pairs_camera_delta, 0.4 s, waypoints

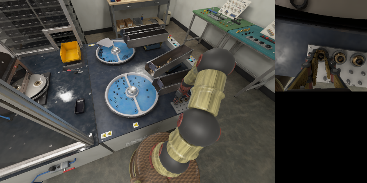R 367 92 1011, 0 59 81, 86 -41 30, 16. Base. Camera 903, 0 -58 -81

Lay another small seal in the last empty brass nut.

position x=+0 y=-1 z=+0 rotation rx=+0.2 ry=+0.0 rz=+0.0 grip=+15 | base forward=+0 left=+0 turn_left=+0.0
